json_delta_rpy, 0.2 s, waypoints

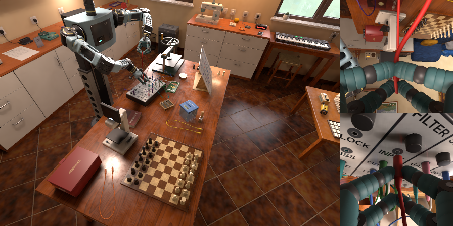R 399 98 857, 59 32 -74, -51 86 -3, 4, tips 18 -8 130, 19 12 131, -19 4 130, -19 -5 130. L 396 74 1113, 28 -82 -50, 95 33 0, 0, tips 19 4 110, 19 -7 110, -19 -6 129, -19 7 129. Base. Camera 1070 -934 1734, -27 64 -72, 90 43 5

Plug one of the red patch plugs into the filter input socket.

{"right": {"position": {"x": 0.3, "y": -1.2, "z": -6.7}, "rotation": {"roll": -0.1, "pitch": 0.0, "yaw": -0.1}, "grip": 0.00, "thumb": {"thumb_x": 0.1, "thumb_y": 25.7, "thumb_z": -16.8}, "index": {"index_x": 1.0, "index_y": -40.0, "index_z": -29.0}, "middle": {"middle_x": 0.0, "middle_y": -34.7, "middle_z": -28.8}, "ring": {"ring_x": 0.0, "ring_y": 34.7, "ring_z": -27.9}}, "left": {"position": {"x": -0.2, "y": -0.2, "z": -3.6}, "thumb": {"thumb_x": 0.0, "thumb_y": -7.8, "thumb_z": -6.0}, "index": {"index_x": 0.0, "index_y": 12.1, "index_z": -9.2}, "middle": {"middle_x": 0.0, "middle_y": 3.6, "middle_z": -1.4}, "ring": {"ring_x": 0.0, "ring_y": -3.8, "ring_z": -1.6}}, "base": {"forward": 0.1, "left": 0.0, "turn_left": 0.0}}
